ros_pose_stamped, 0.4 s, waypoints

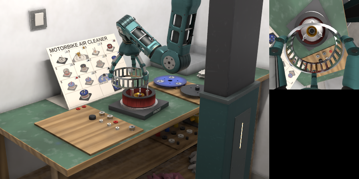R 394 -48 976, 0 1 -100, -49 87 1, 148, tips 0 -88 150, 77 44 150, -76 44 150. Base. Camera -730 1197 1541, 62 -70 -36, -75 -66 0
pose: {position: {x: 0.3938, y: -0.0478, z: 0.9762}, orientation: {x: -0.256, y: 0.967, z: 0.004, w: 0.001}}
gripper: {position: 0.1478}
thumb: {thumb_x: 0.0000, thumb_y: -0.0878, thumb_z: 0.1501}
index: {index_x: 0.0767, index_y: 0.0443, index_z: 0.1498}
middle: {middle_x: -0.0764, middle_y: 0.0441, middle_z: 0.1500}
base: {forward: 0.0000, left: 0.0000, turn_left: 0.000}

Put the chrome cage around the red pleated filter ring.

pose: {position: {x: 0.3803, y: -0.0928, z: 0.9702}, orientation: {x: -0.233, y: 0.972, z: 0.002, w: -0.001}}
gripper: {position: 0.1448}
thumb: {thumb_x: 0.0000, thumb_y: -0.0806, thumb_z: 0.1525}
index: {index_x: 0.0633, index_y: 0.0372, index_z: 0.1548}
middle: {middle_x: -0.0633, middle_y: 0.0362, middle_z: 0.1550}
